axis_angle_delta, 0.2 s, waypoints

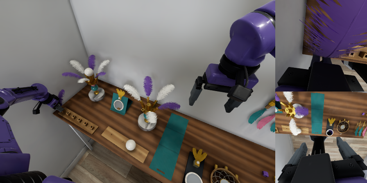R 401 -138 447, 0 0 -100, 0 -100 0, 94. L 467 653 53, 16 -4 -99, -25 -97 0, 12. Base. Camera 128 20 741, 66 17 -73, 24 -97 0

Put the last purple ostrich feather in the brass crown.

right position: 0.0 0.0 0.0
left position: 0.0 0.0 0.0; rotation: 0.89 0.12 -0.43 0.1; gripper: 0.9
base: 0.0 0.0 0.0
